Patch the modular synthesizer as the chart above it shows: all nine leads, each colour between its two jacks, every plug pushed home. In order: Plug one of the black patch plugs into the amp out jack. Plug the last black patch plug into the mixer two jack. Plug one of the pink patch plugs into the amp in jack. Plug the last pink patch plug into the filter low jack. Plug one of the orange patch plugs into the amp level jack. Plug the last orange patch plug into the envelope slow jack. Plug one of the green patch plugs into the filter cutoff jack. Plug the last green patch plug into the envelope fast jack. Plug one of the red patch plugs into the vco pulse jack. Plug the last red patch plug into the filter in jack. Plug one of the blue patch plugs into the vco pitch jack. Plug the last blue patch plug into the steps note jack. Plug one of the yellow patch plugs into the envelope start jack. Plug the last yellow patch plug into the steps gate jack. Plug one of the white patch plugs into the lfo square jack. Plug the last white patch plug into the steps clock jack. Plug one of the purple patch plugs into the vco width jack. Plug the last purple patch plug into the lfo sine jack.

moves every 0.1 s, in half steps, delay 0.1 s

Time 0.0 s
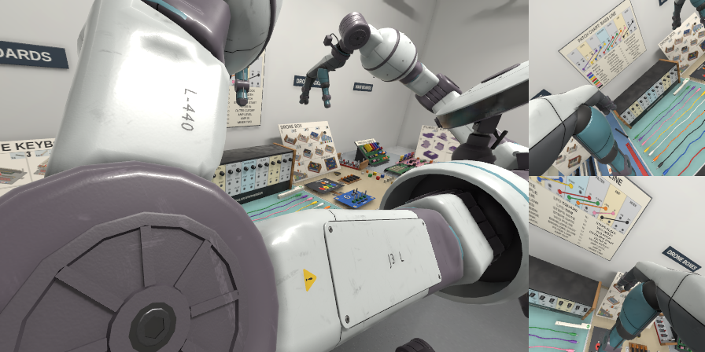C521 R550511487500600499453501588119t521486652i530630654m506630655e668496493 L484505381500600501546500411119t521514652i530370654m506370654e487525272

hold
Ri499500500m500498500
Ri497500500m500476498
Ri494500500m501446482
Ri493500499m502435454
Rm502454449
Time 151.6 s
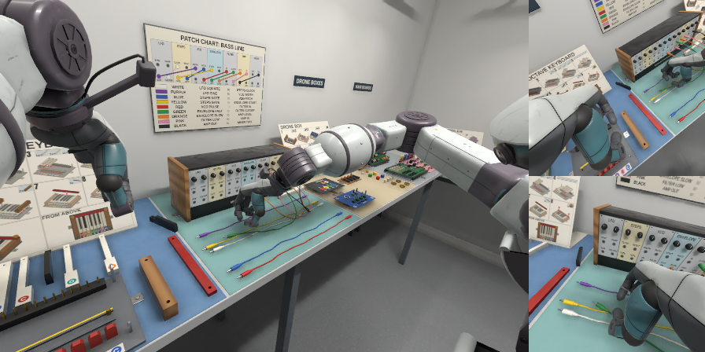C521 R492601409475594476443505582007t524538633i526578635m509554593e625527447 L449551337525596491550480416009t524462633i526421635m509445593e458539214

R500500500
R496502498
R481512491500506500500e472500494
R467522482502512500500e447504489
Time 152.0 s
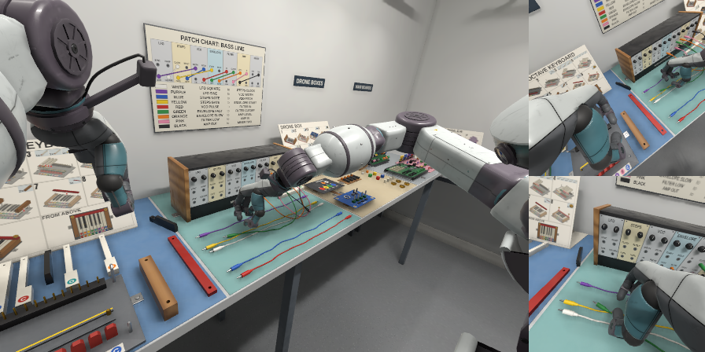C521 R491601409474594476443505582007t524538633i526578635m509554593e625528447 L449551337525596491550480416009t524462633i526421635m509445593e458539214

R461532478502512500500e441514490
R467534484500510500500e451516491
R483534491500506500500e470514494
R496526498
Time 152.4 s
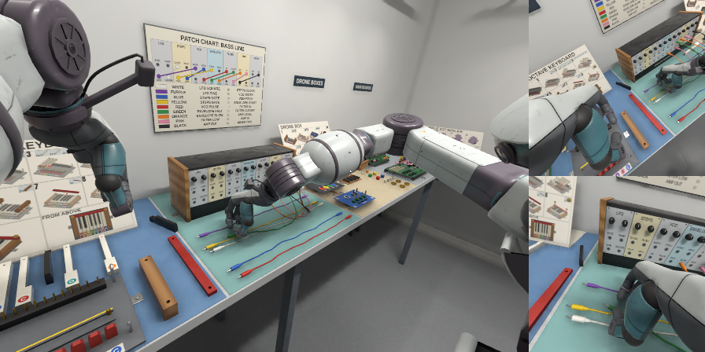C521 R484607405473594479450505586007t524538633i526578635m509554593e615530445 L449551336525596491550480416009t524462633i526421635m509445593e458539214

R500512500
hold
hold
hold
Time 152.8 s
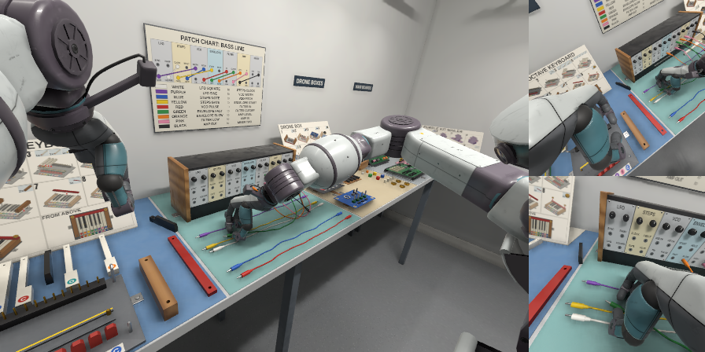C521 R484610405472594479450505587007t524538633i526578635m509554593e613531445 L449551337525596491550480416009t524462633i526421635m509445593e458539214

hold
hold
Rt500502500i500497500
Rt501504500i501495500
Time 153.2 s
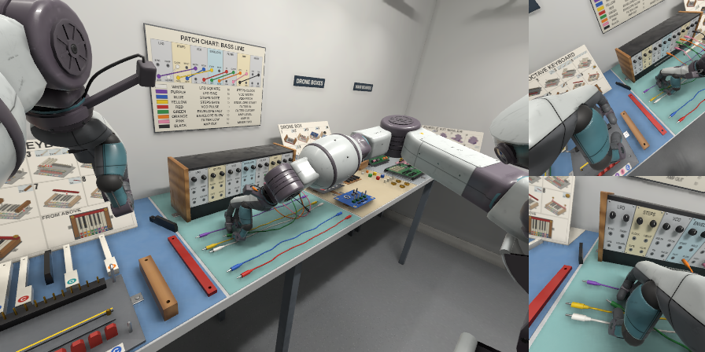C521 R484610405472594479450505587007t524538633i526578635m509554593e613531445 L449551337525596491550480416009t524462633i526421635m509445593e458539214

Ri501495500
Rt500504500i500495500
Rt500503500i500495500
Rt500503500i501495500
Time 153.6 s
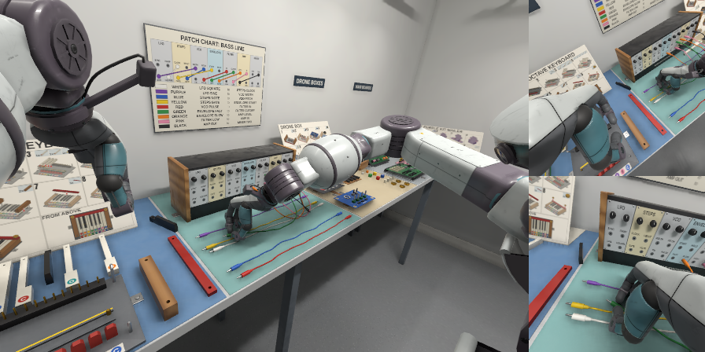C521 R484610405472594479450505587000t524543633i527572636m509554593e613531445 L449551337525596491550480416009t524462633i526421635m509445593e458539214

Rt500503500i501495500
Rt500499500i500499500
Rt500503498i500497498m500500499
Rt501506496i501495496m500499496
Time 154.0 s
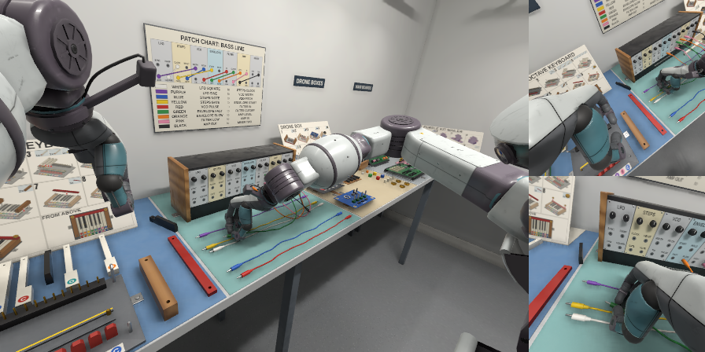C521 R484610405472594479450505587000t524543634i527568636m509554593e613531445 L449551337525596491550480416009t524462633i526421635m509445593e458539214

Rt501509496i501493496
Rm500500496
Rt501509496i501492496m500500496
Rm500500496
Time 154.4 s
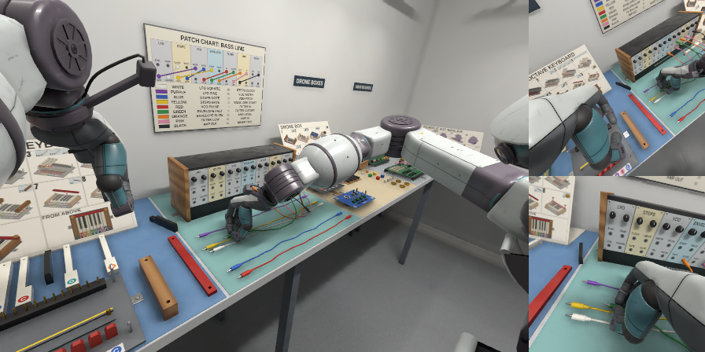C521 R484610405472594479450505587000t524544633i527568635m509554589e613531445 L449551337525596491550480416009t524462633i526421635m509445593e458539214

Rm500500496
hold
Rm500500496
R500496500t502512495i502490495m500500496
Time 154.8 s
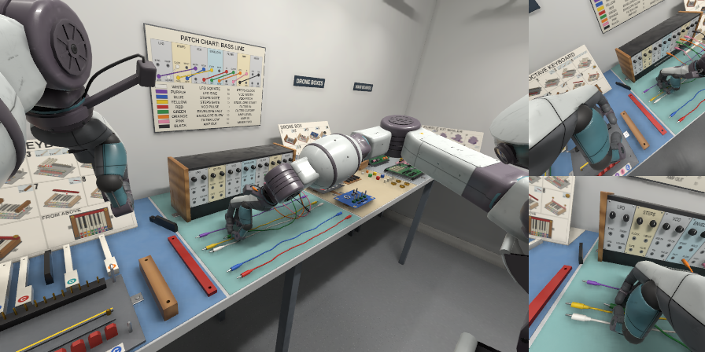C521 R484610405472594479450505587000t524544634i527568635m509554584e613531445 L449551337525596491550480416009t524462633i526421635m509445593e458539214

R500486500t502512494
R500476500t502513494i502489494m500501498
R500468500
R500466500
